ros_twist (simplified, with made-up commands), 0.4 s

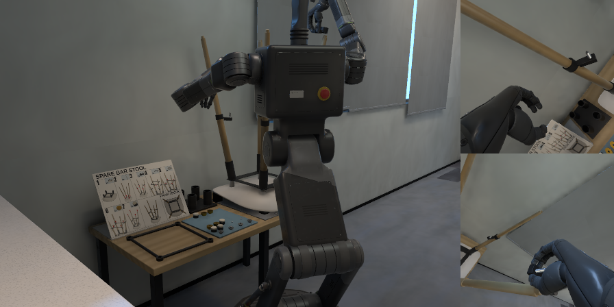R 565 -331 1461, 25 -20 -95, 93 33 17, 16, tips 15 31 124, 24 63 125, 6 63 126, -10 43 56, -22 42 51. L 574 233 1091, -2 25 -97, -96 -28 -5, 32, tips 15 -23 124, 24 -70 125, 6 -70 125, -10 -40 66, -22 -39 59. Base. Camera -1360 577 1266, 95 -23 -21, -23 -97 0

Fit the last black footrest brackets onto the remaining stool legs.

right_twist: {linear: {x: -0.023, y: -0.012, z: -0.026}, angular: {x: -0.03, y: 0.00, z: 0.00}}
right_gripper: {position: 0.001}
right_thumb: {thumb_x: 0.000, thumb_y: 0.000, thumb_z: 0.000}
right_index: {index_x: 0.000, index_y: 0.000, index_z: 0.000}
right_middle: {middle_x: 0.000, middle_y: 0.000, middle_z: 0.000}
right_ring: {ring_x: 0.000, ring_y: 0.000, ring_z: 0.000}
right_little: {little_x: 0.000, little_y: 0.000, little_z: 0.000}
left_twist: {linear: {x: -0.001, y: -0.002, z: 0.001}, angular: {x: 0.00, y: 0.00, z: 0.00}}
left_gripper: {position: 0.032}
left_thumb: {thumb_x: 0.000, thumb_y: 0.000, thumb_z: 0.000}
left_index: {index_x: 0.000, index_y: 0.000, index_z: 0.000}
left_middle: {middle_x: 0.000, middle_y: 0.000, middle_z: 0.000}
left_ring: {ring_x: 0.000, ring_y: 0.000, ring_z: 0.000}
left_little: {little_x: 0.000, little_y: 0.000, little_z: 0.000}
cmd_vel: {linear: {x: 0.000, y: 0.000}, angular: {z: 0.000}}
